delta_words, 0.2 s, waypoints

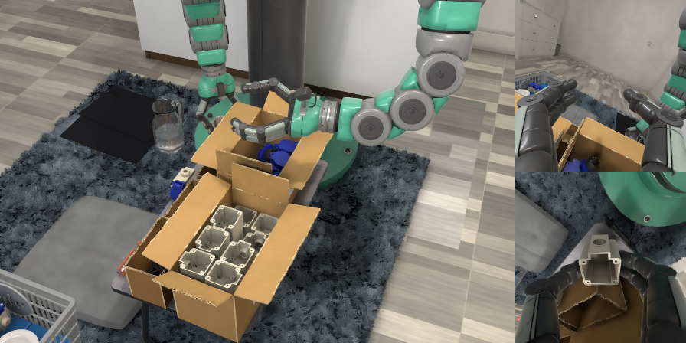R -107 915 1169, 8 98 -19, 92 0 39, 45, tips 0 -31 145, 12 31 146, -12 31 146. L -37 645 882, -98 0 21, 20 -34 92, 67, tips 0 43 145, 12 -41 147, -12 -41 146. Camera 1236, -1 68 74, 100 2 0

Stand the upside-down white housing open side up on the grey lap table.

R right 1 down 1 tipaway 0 close 15t500512497i500490498m500490498 L open 1t500501500i500499500m500500500
